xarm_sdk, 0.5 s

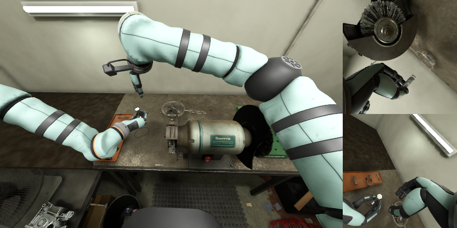R 457 130 329, 0 -1 -100, 89 45 0, 28, tips 13 19 105, 18 60 106, 3 60 106. L 468 159 206, 96 21 -20, -22 98 -4, 6, tips 13 -30 105, 18 -49 106, 3 -48 105. Base. Head 2 40. Camera 103 4 551, 73 2 -68, 3 -100 0
right.set_servo_cartesian([457.0, 130.3, 329.2, -179.8, 0.4, 117.0])
right.set_gripper_position(298)
right.move_thumb(13.0, 19.0, 104.7)
right.move_index(18.2, 59.8, 105.5)
right.move_middle(3.4, 60.1, 105.8)
left.set_servo_cartesian([467.9, 159.0, 205.7, -168.8, 78.5, -156.5])
left.set_gripper_position(65)
left.move_thumb(13.4, -30.0, 104.5)
left.move_index(17.7, -49.3, 106.0)
left.move_middle(3.2, -48.2, 105.2)
base.move(0.0, 0.0, 0.0)
head.move(1.7, 40.1)

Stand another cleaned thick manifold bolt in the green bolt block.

right.set_servo_cartesian([465.5, 166.9, 306.0, -179.9, 0.3, 115.7])
right.set_gripper_position(296)
right.move_thumb(13.1, 18.8, 104.7)
right.move_index(18.1, 59.3, 105.7)
right.move_middle(3.5, 60.3, 105.7)
left.set_servo_cartesian([464.1, 165.8, 227.8, -202.8, 80.0, -191.7])
left.set_gripper_position(0)
left.move_thumb(12.2, -47.0, 97.7)
left.move_index(17.0, -38.5, 102.1)
left.move_middle(3.9, -40.3, 101.4)
base.move(0.1, 0.1, 0.0)
